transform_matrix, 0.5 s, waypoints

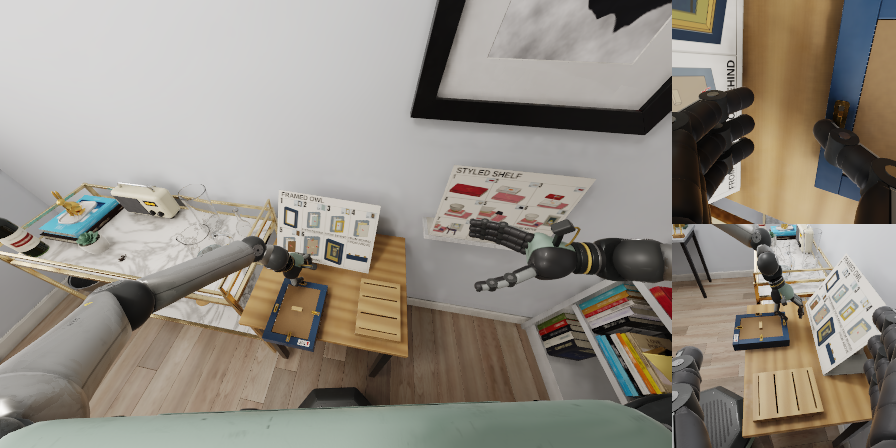R 399 -326 428, 30 89 -34, 95 -30 7, 126, tips 0 -75 145, 23 74 147, 0 74 147, -23 74 147. L 587 115 51, 33 -23 -92, -90 21 -38, 46, tips 0 32 145, 23 -31 146, 0 -31 147, -23 -31 147. Base. Camera 132 -4 843, 66 -2 -75, -3 -100 0
right matrix: 0.042 0.951 0.305 0.399 0.348 -0.300 0.888 -0.326 0.937 0.068 -0.344 0.428; gripper: 0.126; thumb: 0.000 -0.075 0.145; index: 0.023 0.074 0.147; middle: 0.000 0.074 0.147; ring: -0.023 0.074 0.147
left matrix: -0.282 -0.901 0.329 0.587 -0.950 0.214 -0.229 0.115 0.136 -0.377 -0.916 0.051; gripper: 0.046; thumb: 0.000 0.032 0.145; index: 0.023 -0.031 0.146; middle: 0.000 -0.031 0.147; ring: -0.023 -0.031 0.147
base: 0.000 0.000 0.000

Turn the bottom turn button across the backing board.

right matrix: 0.044 0.952 0.304 0.399 0.348 -0.300 0.888 -0.326 0.936 0.067 -0.344 0.428
left matrix: -0.283 -0.901 0.329 0.572 -0.950 0.214 -0.229 0.117 0.136 -0.377 -0.916 0.051; thumb: 0.000 0.033 0.145; index: 0.023 -0.031 0.147; ring: -0.023 -0.032 0.146
